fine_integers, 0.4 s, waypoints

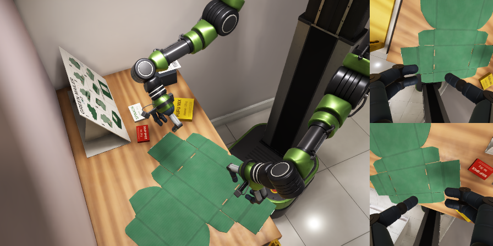R 636 -168 206, 0 19 -98, 0 -98 -19, 46, tips 0 -32 129, 12 31 131, -12 31 131. L 636 177 205, 0 -19 -98, 0 -98 19, 46, tips 0 32 129, 12 -31 131, -12 -31 131. Base. Camera 1093 405 1158, -42 -45 -79, -72 70 -1
63563,-16801,20563,-29525,9,27,4637,0,-3239,12943,1152,3108,13064,-1151,3108,13064,63560,17729,20548,29463,9,-16,4617,0,3247,12942,1152,-3080,13075,-1151,-3080,13075,0,0,0

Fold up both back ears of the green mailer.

63985,-17147,20201,-29523,-113,-18,4707,0,-3244,12936,1152,3140,13048,-1151,3140,13048,63958,17395,20303,29538,-41,0,4624,0,3252,12935,1152,-3091,13066,-1151,-3091,13066,6248,-4164,761
